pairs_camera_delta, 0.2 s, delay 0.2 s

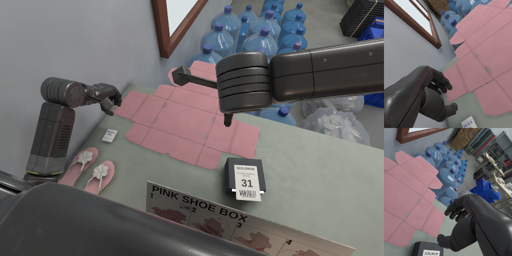R 100 -38 465, 4 55 84, 36 -79 50, 43, tips 15 17 124, 21 76 126, 4 75 125, -12 75 122, -27 79 109. L -291 -75 679, -5 50 87, -29 82 -49, 30, tips 15 -24 124, 21 -69 125, 4 -70 125, -13 -70 122, -28 -72 109. Base. Head 17 56. Camera 666, 0 -55 -83

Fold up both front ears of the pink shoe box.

R: position x=+17 y=+58 z=+77 rotation rx=+0.7 ry=+2.6 rz=+1.3 grip=-12 thumb thumb_x=+0 thumb_y=+7 thumb_z=+0 index index_x=+0 index_y=-7 index_z=+0 middle middle_x=+0 middle_y=-6 middle_z=+0 ring ring_x=+0 ring_y=-6 ring_z=+0 little little_x=+0 little_y=-7 little_z=+0 | L: position x=+0 y=+0 z=+0 grip=+1 thumb thumb_x=+0 thumb_y=-1 thumb_z=+0 index index_x=+0 index_y=+0 index_z=+0 middle middle_x=+0 middle_y=+0 middle_z=-1 little little_x=+1 little_y=+0 little_z=+0 | base forward=+0 left=+0 turn_left=+0.0
